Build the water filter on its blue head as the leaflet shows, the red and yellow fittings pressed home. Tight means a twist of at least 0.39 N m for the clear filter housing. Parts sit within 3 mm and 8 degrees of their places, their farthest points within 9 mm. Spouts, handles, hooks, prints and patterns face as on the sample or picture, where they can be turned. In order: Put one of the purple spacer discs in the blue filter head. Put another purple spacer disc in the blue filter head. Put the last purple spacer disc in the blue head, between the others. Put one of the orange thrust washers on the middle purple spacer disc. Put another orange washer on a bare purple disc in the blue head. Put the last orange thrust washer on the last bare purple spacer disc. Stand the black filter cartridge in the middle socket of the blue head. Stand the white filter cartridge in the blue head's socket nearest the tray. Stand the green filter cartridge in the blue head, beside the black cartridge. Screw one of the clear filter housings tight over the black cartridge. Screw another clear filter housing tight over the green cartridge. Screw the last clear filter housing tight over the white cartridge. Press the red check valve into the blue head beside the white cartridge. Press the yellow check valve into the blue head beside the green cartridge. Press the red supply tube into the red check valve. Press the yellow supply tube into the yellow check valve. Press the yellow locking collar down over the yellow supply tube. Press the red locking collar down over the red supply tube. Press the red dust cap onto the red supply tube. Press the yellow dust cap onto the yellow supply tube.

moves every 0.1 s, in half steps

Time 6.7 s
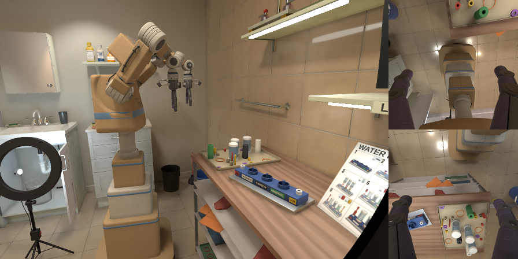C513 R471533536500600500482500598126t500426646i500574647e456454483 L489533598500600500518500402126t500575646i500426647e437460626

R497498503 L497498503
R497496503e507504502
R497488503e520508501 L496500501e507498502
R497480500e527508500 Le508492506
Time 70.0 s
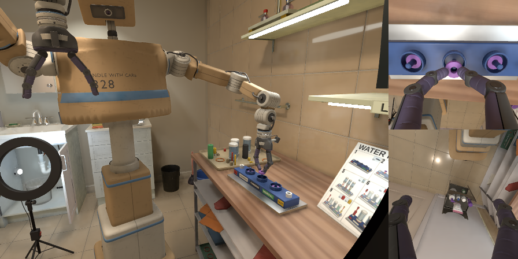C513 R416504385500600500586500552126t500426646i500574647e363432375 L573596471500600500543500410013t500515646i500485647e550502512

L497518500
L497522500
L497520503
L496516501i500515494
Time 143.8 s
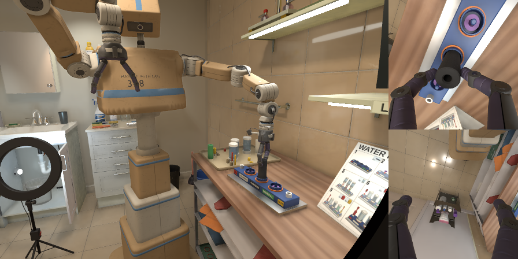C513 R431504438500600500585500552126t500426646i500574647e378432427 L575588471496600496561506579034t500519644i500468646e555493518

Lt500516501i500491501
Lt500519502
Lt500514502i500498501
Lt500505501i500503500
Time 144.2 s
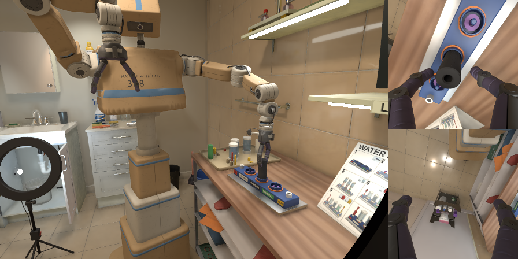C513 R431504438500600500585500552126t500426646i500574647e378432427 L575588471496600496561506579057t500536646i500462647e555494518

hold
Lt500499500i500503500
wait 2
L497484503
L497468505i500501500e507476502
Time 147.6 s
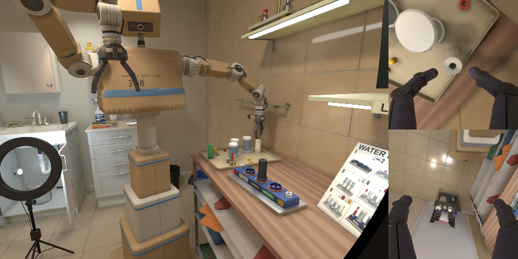C513 R431504438500600500585500552126t500426646i500574647e378432427 L607591597500600500562500579049t500533646i500468646e561486589

L496496501
L496496501500500500500
hold
hold
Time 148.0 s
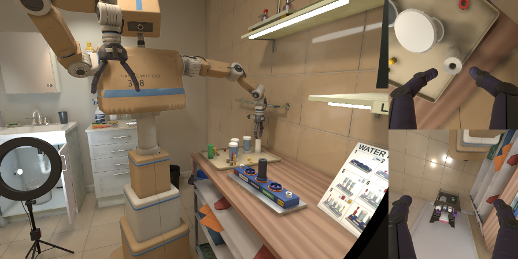C513 R431504438500600500585500552126t500426646i500574647e378432427 L606591597500600500562500579049t500533646i500468646e560486589

hold
hold
L497496500
L497496497
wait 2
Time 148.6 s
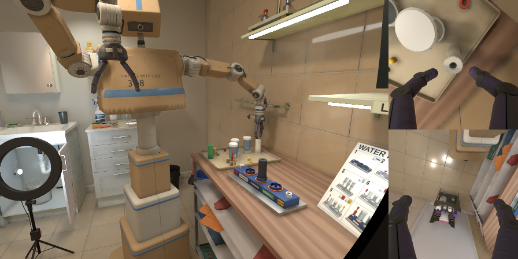C513 R431504438500600500585500552126t500426646i500574647e378432427 L607591596500600500562500579049t500533646i500468646e560486589

hold
L497506503
L497518503
L497528503
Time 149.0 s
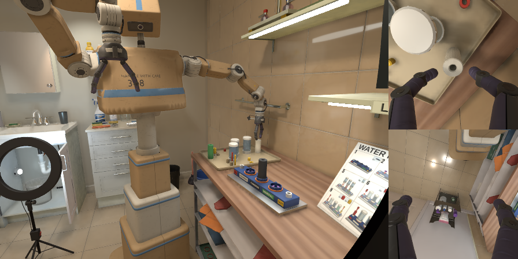C513 R431504438500600500585500552126t500426646i500574647e378432427 L607594597500600500562500579049t500533646i500468646e561487588

L496532501
L496528501
L496520501
L497508500
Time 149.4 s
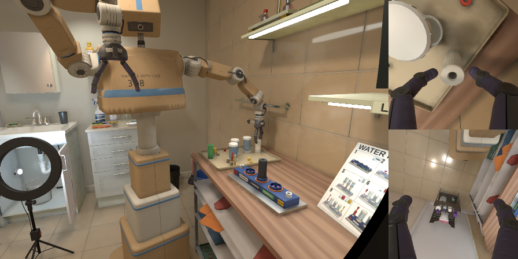C513 R431504438500600500585500552126t500426646i500574647e378432427 L606600597500600500562500578049t500533646i500468646e561492585

L497500500
hold
Lt500495500i500504501
hold
Lt500495500i500505500
Lt500494500i500506500
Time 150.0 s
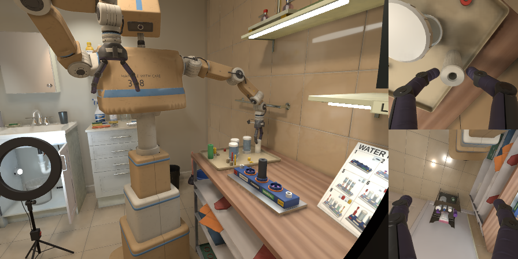C513 R431504438500600500585500552126t500426646i500574647e378432427 L606600597500600500562500579041t500528646i500471647e561492585

Lt500494500i500506500
Lt500495500i500505500
Lt500499500i500502500
Lt500488496i500518494
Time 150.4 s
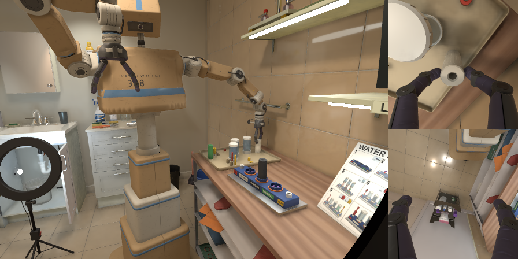C513 R431504438500600500585500552126t500426646i500574647e378432427 L606600597500600500562500579033t500524647i500475647e561492585

Lt500476490i500535484
Lt500467483i500546473
hold
L497490500t500468484
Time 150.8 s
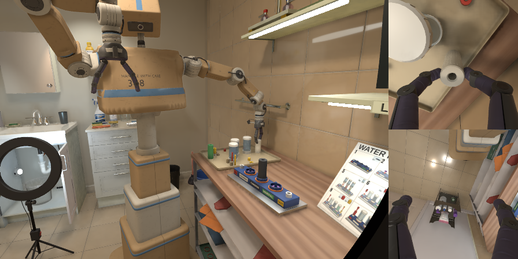C513 R431504438500600500585500552126t500426646i500574647e378432427 L606600597500600500562500578028t500522645i500477646e561492585

L497482500
L496468501
L496460501
L496466501
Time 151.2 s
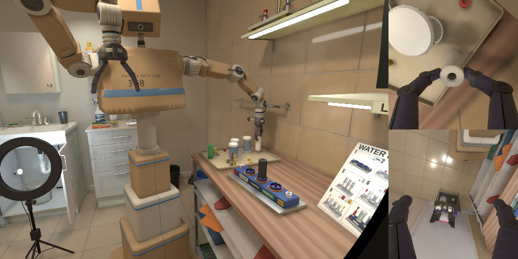C513 R431504438500600500585500552126t500426646i500574647e378432427 L606595597500600500562500579028t500521645i500477646e561488587

L496474498
L496486501
hold
L496496501
hold
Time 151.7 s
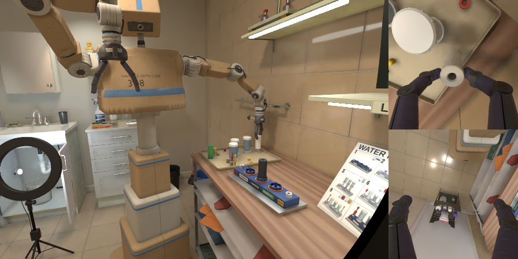C513 R431504438500600500585500552126t500426646i500574647e378432427 L606593597500600500562500579028t500521645i500477646e561486589

L496494498
L492492488
L488490474
L478486448
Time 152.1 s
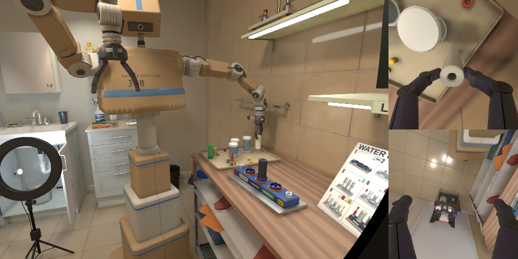C513 R431504438500600500585500552126t500426646i500574647e378432427 L605592594500600500562500579028t500521645i500477646e560485590

L468484424
L461480404
L457478397
L454476394
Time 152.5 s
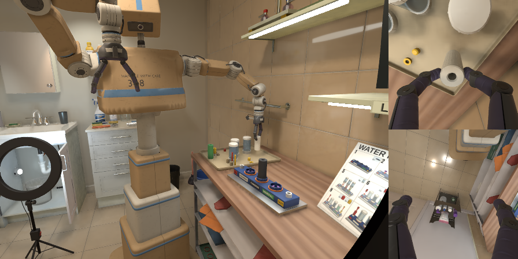C513 R431504438500600500585500552126t500426646i500574647e378432427 L599589576501600500562500579028t500521645i500477646e559482592

L456476395
L456478392
L457478397
L456478392
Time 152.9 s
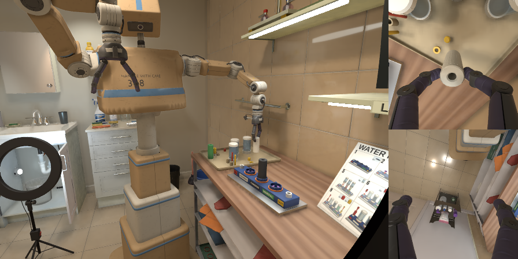C513 R431504438500600500586500552126t500426646i500574647e378432427 L590585555501600500562500579028t500521645i500477646e561482588

L457478394
L457478394
L456478395e525506425
L456480395500498500500
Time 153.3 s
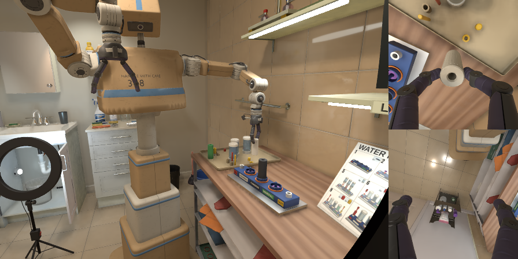C513 R431504438500600500586500552126t500426646i500574647e378432427 L582581533500600500562500579028t500521645i500477646e566484576

L457478394
L456480398
L456480395
L456482395
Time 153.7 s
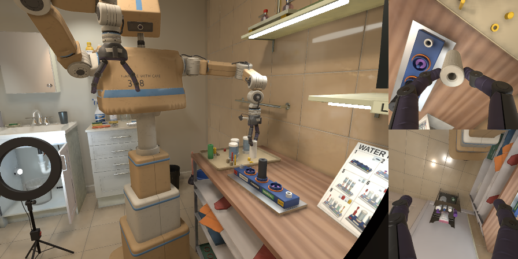C513 R431504438500600500586500552126t500426646i500574647e378432427 L574578511501600500561500579028t500521645i500477646e568485559

L457486399
L461490410e489496406
L469496429e487490421
L480504456
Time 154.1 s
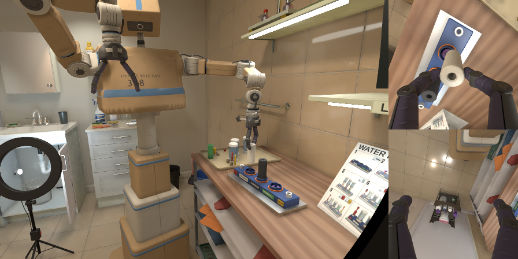C513 R431504438500600500586500552126t500426646i500574647e378432427 L566576492500600500561500579028t500521645i500477646e566485541

L488512481
L496508495
hold
hold
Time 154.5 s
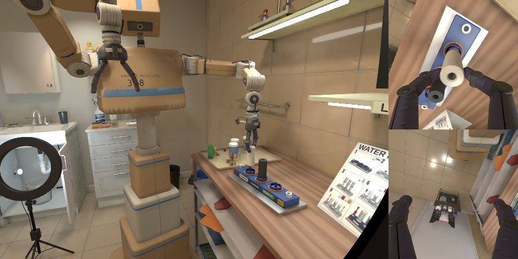C513 R431504438500600500585500552126t500426646i500574647e378432427 L566578489500600500561500579028t500521645i500477646e565486538

hold
L496504501
L495510504
L497514503
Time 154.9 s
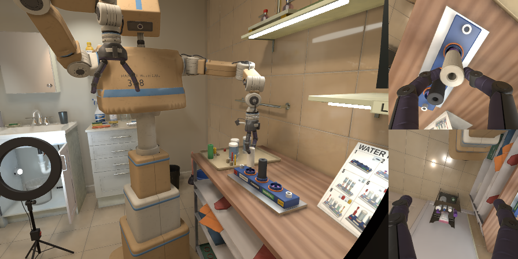C513 R431504438500600500586500552126t500426646i500574647e378432427 L565580490500600500561500579028t500521645i500477646e565487538

L497516503500500500500
L498518504
L498520507
L498524510
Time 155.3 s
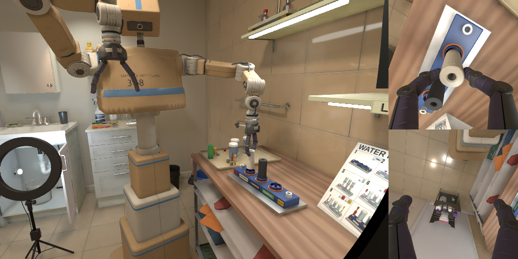C513 R431504438500600500585500552126t500426646i500574647e378432427 L565583490500600500561500579028t500521645i500476646e565488537

L498532510
L499536508501500502500
L498540507
L499540508
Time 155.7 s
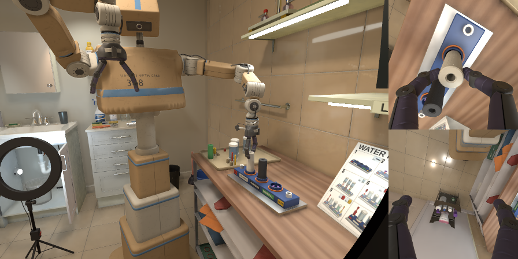C513 R431504438500600500585500552126t500426646i500574647e378432427 L565587490500600499561500579028t500520644i500475645e565490537

L499536508
L498528507
L497524508
hold
hold
